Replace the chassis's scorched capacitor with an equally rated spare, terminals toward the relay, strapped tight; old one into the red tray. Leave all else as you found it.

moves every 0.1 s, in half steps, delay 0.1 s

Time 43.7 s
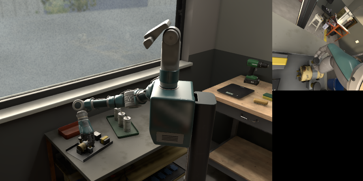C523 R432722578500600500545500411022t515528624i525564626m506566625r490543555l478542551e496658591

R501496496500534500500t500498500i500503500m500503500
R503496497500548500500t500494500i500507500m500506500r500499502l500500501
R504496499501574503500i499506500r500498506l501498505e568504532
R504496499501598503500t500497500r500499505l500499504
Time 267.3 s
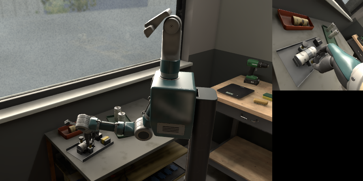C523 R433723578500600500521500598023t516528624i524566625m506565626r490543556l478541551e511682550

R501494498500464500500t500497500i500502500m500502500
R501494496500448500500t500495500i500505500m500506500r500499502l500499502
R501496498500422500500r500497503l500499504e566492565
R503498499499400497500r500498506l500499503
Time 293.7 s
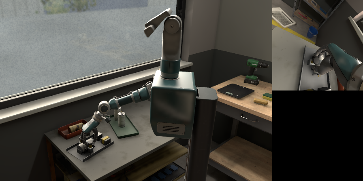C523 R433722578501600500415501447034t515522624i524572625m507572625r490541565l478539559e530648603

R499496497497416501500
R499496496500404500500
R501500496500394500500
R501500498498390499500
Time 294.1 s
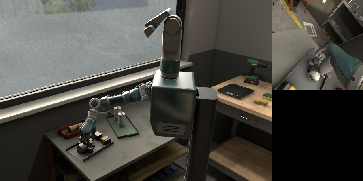C523 R433722578500600500466500406034t515522624i524572625m507572625r490541565l478539559e518650599

R501502498501388498500
R503502499503388499500e392478456
R503502499501402498500
R502498501501444498500
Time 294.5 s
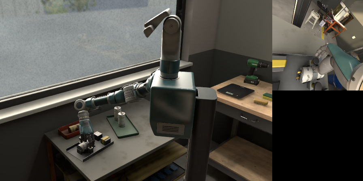C523 R432723578499600499546500411034t515522624i524572625m507572625r490541565l478539559e496649590

hold
hold
hold
hold
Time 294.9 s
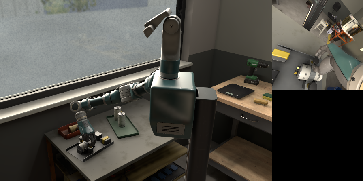C523 R432723578500600499559499419034t515522624i524572625m507572625r490541565l478539559e490648587

R501500496
R501500496
R501500496
hold
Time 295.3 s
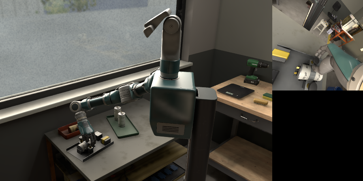C523 R432723578500600499559499419034t515522624i524572625m507572625r490541565l478539559e490648587

hold
Rm499499500
Rt500506501i500495501m499493500
Rt500511501i500490501m500488500
Rt500511500i500489500m500488500
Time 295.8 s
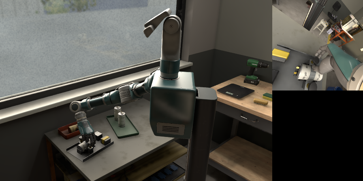C523 R432723578500600500559499419029t515525625i524569626m506568626r490541565l478539559e490648586

Rt500503499i499497499m500499499
Rt501512496i499496498m500495497r500500499l501500499
Rt502522492i498492497m499491495r500500497l501500497
R501498498t503526490i498489496m499488494
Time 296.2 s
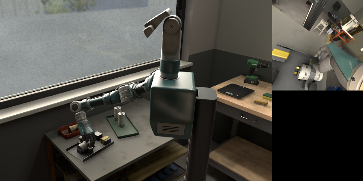C523 R432723578500600500559499419021t515529624i524565625m506564625r490541565l479539559e490648586

Rt502523492r500500497
R503496497502504501500t501517495i499491498m500490497r500500497l500500498
R503496497502510501500i499491498l500500498
R501498496500522500500r500500497l500501498
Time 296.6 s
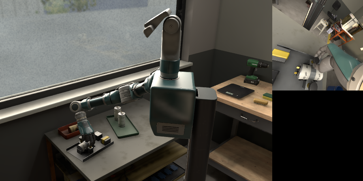C523 R432723578500600500557500418019t515530624i524565625m506564625r490540561l479540555e490648587

R501498496499534502500m500490496l500501498
R503498499499544502500m500491496r500501497l500501498
R503498499500550500500
R503498499502552501500l500501498
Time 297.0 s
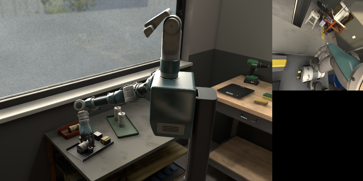C523 R432723578500600499533499405019t515529624i524564625m506564625r491541558l479541553e495649590

R501498496501554503500r499501499e549502526
R503498497499554502500
R503498497500554500500
R501498498500554500500r500501499
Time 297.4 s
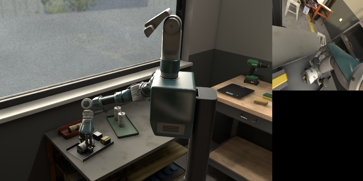C523 R432723578500600500493500400020t515529624i524564625m506564625r490542557l478542551e506650595

R501498496501554503500t502520494m500490496
R501498496501554503500
R501498496499554502500
R501498496500556500500
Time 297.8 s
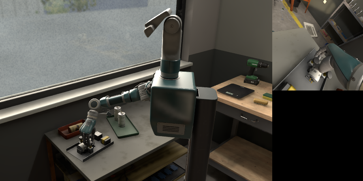C523 R432723578500600500454500411020t515529624i524564625m506563625r490543556l478542551e517650599

R501498496500554500500e536484518
R501498496502544501500t502521493i498491497
R501498496502530501500
R501498496499520502500t502519494i499492498
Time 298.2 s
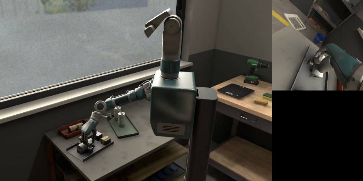C523 R432723578500600500425501433019t515529624i524564625m506563625r490543556l478542551e525647602

R501498496499518502500i499493498m500491496
R501498498500518500500t502521493i499492498
R503498497500518500500t502523492i498491497m499489495
R503498497500518500500t503526491i498489497m499488495
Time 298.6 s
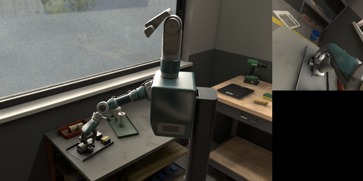C523 R432723578500600500417500444019t515529624i524564625m507563625r490543556l478542551e527646603

R501498496500518500500t502521493i498491497m499490496
R501498496500518500500t502518494i499493497m500491496
R501498496502518501500t502520493i499492497m500490496
R501498496502518501500t502518494i499493498m500491496
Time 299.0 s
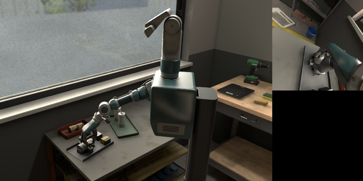C523 R433723578500600499410500456019t515529624i524564625m506563625r490543556l478542551e529646604

R501498496500518500500t503521493i499492498m500490496
R501498496500528500500t503523492i498491497m500489495
R501498496500542500500t503526491i498489497m500488495
R501498496500542500500
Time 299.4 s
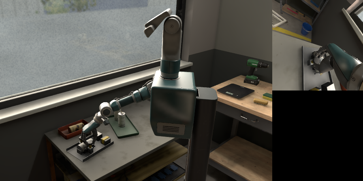C523 R433723578500600500403500474019t515529624i524564625m506563625r490543556l478542551e531646604

R501498496502530501500
R501498496502520501500
R501498496500518500500
R501498498500498500500
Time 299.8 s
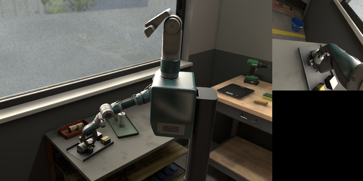C523 R433723578500600500400500496019t514529624i524563625m507563625r490543556l478542551e533650601

hold
hold
hold
hold
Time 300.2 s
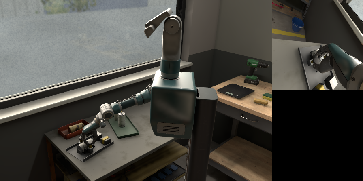C523 R433723578500600500400500493019t515529624i524563625m507563625r490543556l478542551e533650601

Rt504524492i498491497
Rt503519494i499493498m499491496
hold
hold
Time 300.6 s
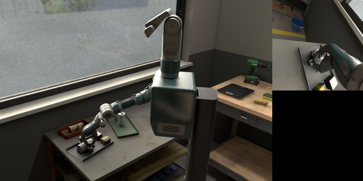C523 R433723578500600500400500493019t515529624i524564625m506563625r490543556l478542551e533650601

hold
hold
R501500496500522500500
R504500495502546501500
R504500495502554501500t502521493i498492497m500490496
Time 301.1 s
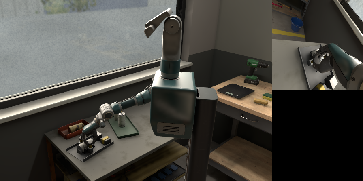C523 R432724578500600500400500499019t516529624i524564625m506563625r490543556l478542551e534652600

R503500497499556502500t503523492i498490497m500488495
R504498495499556502500t503526491i498489497m500487495
R504498495502556501500
R502500494502556501500i498489496m499487494
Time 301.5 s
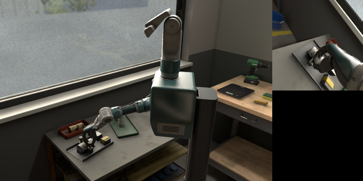C523 R433724578500600499408500539019t515530624i524564625m506564625r490543556l478542551e536662592

R502500494500556500500m499486494
R504500495500554500500
R504500495501554498500
R504498495503556499500e464528455
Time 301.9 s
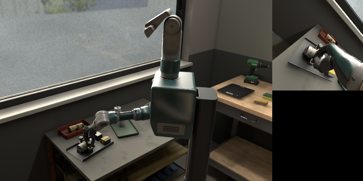C523 R433724578499600499431500572019t514530624i524564625m506564625r490543556l478542551e532672581

R504498495502552501500
R504498495500534500500t506524491
hold
R503498499500498500500
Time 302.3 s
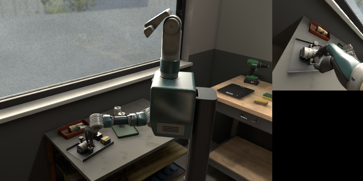C523 R433724578500600500460500591019t512531624i525564625m506565626r490543556l478542551e526677573

hold
hold
Rt508524491m499485493
hold
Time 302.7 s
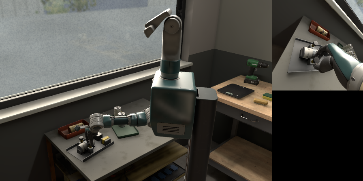C523 R433724578500600500458500591019t513530624i525564625m506564626r490543556l478542551e526677573

R501498498500504500500
R503498499500522500500
R503498497500540500500
R501498496500550500500
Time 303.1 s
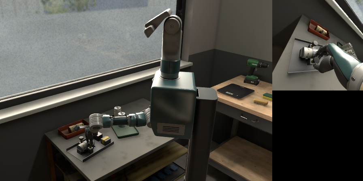C523 R433724578500600500464500593018t514530624i525564625m506564625r490543556l478542551e525677571

R501498496502550501500
R501498496502538501500
R503498497500526500500
R503498497500520500500t511524491i497489497
